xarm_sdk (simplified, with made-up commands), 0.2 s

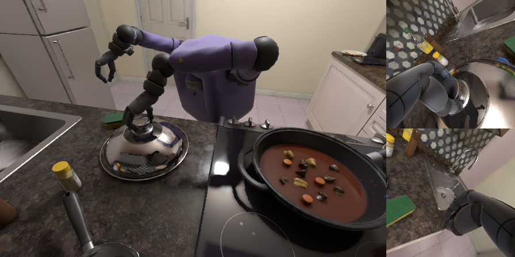R 644 -44 133, 13 -2 -99, 99 -9 13, 3, tips 17 31 105, 26 50 107, 7 50 107. L 636 284 83, 0 0 -100, -100 -9 0, 42, tips 17 -11 105, 26 -68 106, 7 -68 106. Camera 783 766 430, -48 -63 -61, -80 60 1
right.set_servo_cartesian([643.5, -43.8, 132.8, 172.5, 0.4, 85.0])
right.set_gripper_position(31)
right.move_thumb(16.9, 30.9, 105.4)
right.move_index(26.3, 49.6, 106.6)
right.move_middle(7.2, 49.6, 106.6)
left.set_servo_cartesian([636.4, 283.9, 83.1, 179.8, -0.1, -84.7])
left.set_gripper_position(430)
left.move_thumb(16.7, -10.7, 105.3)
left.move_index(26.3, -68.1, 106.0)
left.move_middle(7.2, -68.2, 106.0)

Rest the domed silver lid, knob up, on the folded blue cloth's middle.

right.set_servo_cartesian([643.4, -43.6, 133.0, 172.4, 0.4, 85.0])
right.set_gripper_position(428)
right.move_thumb(16.9, 5.9, 105.4)
right.move_index(26.3, 72.6, 106.6)
right.move_middle(7.2, 69.6, 106.6)
left.set_servo_cartesian([637.1, 283.4, 83.6, 179.7, -0.1, -84.7])
left.set_gripper_position(350)
left.move_thumb(16.8, -9.8, 105.3)
left.move_index(26.3, -69.1, 106.0)
left.move_middle(7.2, -69.2, 106.0)
